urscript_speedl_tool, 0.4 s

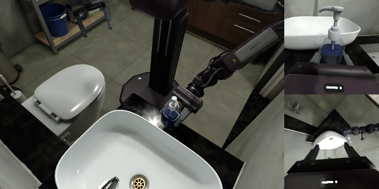R -151 440 611, 32 70 -64, 95 -21 25, 84. L 119 639 368, -69 33 -64, -67 4 74, 60. Camera 729, 2 81 59, 100 -2 0

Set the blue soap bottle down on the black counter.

speedl(in_tool([0.000, 0.000, 0.000, 0.00, 0.00, 0.00]), a=5) # right
rq_move(61) # right
speedl(in_tool([-0.089, -0.059, 0.039, 0.16, -0.02, -0.18]), a=5) # left
rq_move(139) # left
